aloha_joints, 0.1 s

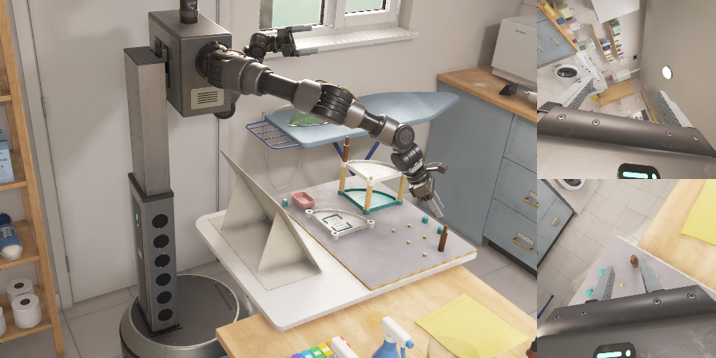R joints 88 62 -122 58 -33 -10 -45, 595 -751 1048, 44 -41 -80, -68 -73 0, 44. L joints 27 -5 -25 133 -23 -54 -93, 521 -29 1398, 76 -62 20, -46 -29 84, 110. Torso joints 923. Base. Camera -622 -1908 2010, 41 77 -48, 89 -44 4
[0.475, -0.093, -0.432, 2.319, -0.394, -0.942, -1.618, 1.00, 1.531, 1.089, -2.132, 1.011, -0.577, -0.173, -0.790, 0.40, 0.923, 0.000, 0.000, 0.000]

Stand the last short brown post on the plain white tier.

[0.475, -0.091, -0.432, 2.321, -0.396, -0.943, -1.615, 1.00, 1.467, 1.045, -2.127, 0.868, -0.525, -0.100, -0.804, 0.40, 0.923, 0.000, 0.000, 0.000]
